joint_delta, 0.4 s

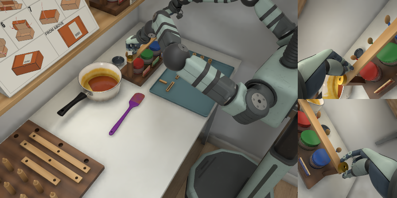R joints 123 1 25 58 12 -31 -29, 686 -73 149, -1 0 -100, 90 43 -1, 8, tips -3 24 105, 27 52 106, 6 37 58, -8 34 53. L joints 116 21 67 71 66 5 -31, 651 167 145, 1 0 -100, -99 -16 -1, 0, tips 7 -43 102, 15 -36 103, 5 -36 62, -8 -34 55. Torso joints 696. Base. Camera -48 888 971, 42 -50 -76, -74 -67 3

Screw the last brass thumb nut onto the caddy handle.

R499499500497500499500492t510508500i494492498m500500499r500500499 L497501498501499500500500t506506503i499495502m500500500r500500500 B500500500
